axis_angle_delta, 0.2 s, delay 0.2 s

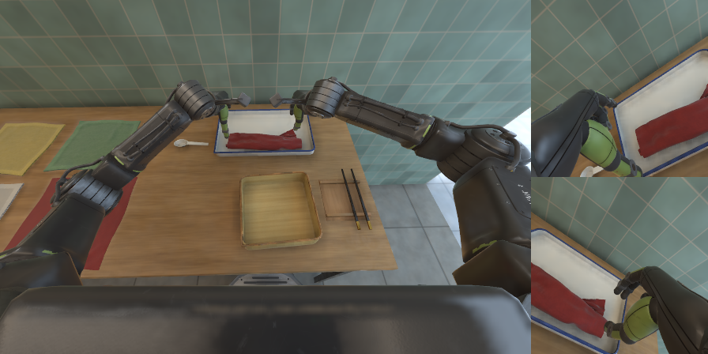R 594 -98 155, 18 6 -98, 98 2 18, 45, tips 15 17 125, 23 77 125, 7 77 125, -10 40 66, -21 39 59. L 595 123 152, 18 -7 -98, -98 -2 -18, 72, tips 15 12 123, 16 -106 124, 6 -43 75, -10 -40 66, -21 -39 60. Base. Head 0 57. Camera 94 0 587, 54 0 -84, 0 -100 0

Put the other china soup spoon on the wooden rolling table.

right position: -1.6 -2.0 -0.1; rotation: -0.07 0.20 0.98 6.4; gripper: 5.1; thumb: 0.0 -0.3 0.0; index: 0.0 0.3 0.0; middle: 0.0 0.4 0.0; ring: 0.0 0.0 -0.1; little: -0.1 0.0 0.0
left position: 0.3 1.9 0.0; rotation: 0.34 0.94 0.02 0.8; gripper: 4.4; thumb: 0.0 -2.0 0.2; index: -0.1 1.9 0.2; middle: 0.0 0.0 -0.1; ring: 0.0 0.0 0.0; little: 0.1 0.0 0.0
base: 0.0 0.0 0.0
